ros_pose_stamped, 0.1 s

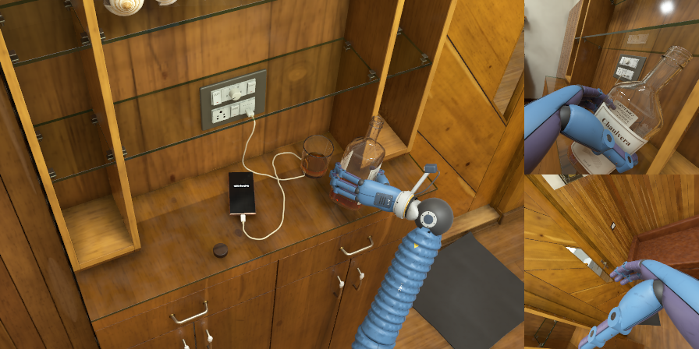R 574 -57 554, 51 81 -30, 76 -59 -27, 116, tips 15 -27 139, 23 111 142, 6 111 142, -11 111 137. L 681 508 111, 73 58 -35, 53 -81 -24, 86, tips 14 11 140, 23 -89 142, 5 -91 142, -11 -91 138. Camera -402 411 1331, 62 19 -76, 33 -94 3
right_pose: {position: {x: 0.5741, y: -0.0569, z: 0.5542}, orientation: {x: -0.754, y: -0.283, z: -0.473, w: 0.356}}
right_gripper: {position: 0.1162}
right_thumb: {thumb_x: 0.0150, thumb_y: -0.0270, thumb_z: 0.1387}
right_index: {index_x: 0.0230, index_y: 0.1107, index_z: 0.1422}
right_middle: {middle_x: 0.0061, middle_y: 0.1109, middle_z: 0.1421}
right_ring: {ring_x: -0.0106, ring_y: 0.1115, ring_z: 0.1375}
left_pose: {position: {x: 0.6808, y: 0.5078, z: 0.1109}, orientation: {x: -0.805, y: -0.169, z: -0.508, w: 0.255}}
left_gripper: {position: 0.0859}
left_thumb: {thumb_x: 0.0139, thumb_y: 0.0112, thumb_z: 0.1402}
left_index: {index_x: 0.0227, index_y: -0.0888, index_z: 0.1422}
left_middle: {middle_x: 0.0055, middle_y: -0.0906, middle_z: 0.1422}
left_ring: {ring_x: -0.0109, ring_y: -0.0913, ring_z: 0.1377}

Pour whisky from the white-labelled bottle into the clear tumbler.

right_pose: {position: {x: 0.5738, y: -0.0570, z: 0.5547}, orientation: {x: -0.754, y: -0.283, z: -0.474, w: 0.356}}
left_pose: {position: {x: 0.7035, y: 0.4860, z: 0.1094}, orientation: {x: -0.786, y: -0.181, z: -0.547, w: 0.225}}
left_gripper: {position: 0.0709}
left_thumb: {thumb_x: 0.0168, thumb_y: -0.0282, thumb_z: 0.1413}
left_index: {index_x: 0.0215, index_y: -0.0638, index_z: 0.1384}
left_middle: {middle_x: 0.0058, middle_y: -0.0746, middle_z: 0.1399}
left_ring: {ring_x: -0.0102, ring_y: -0.0846, ring_z: 0.1373}
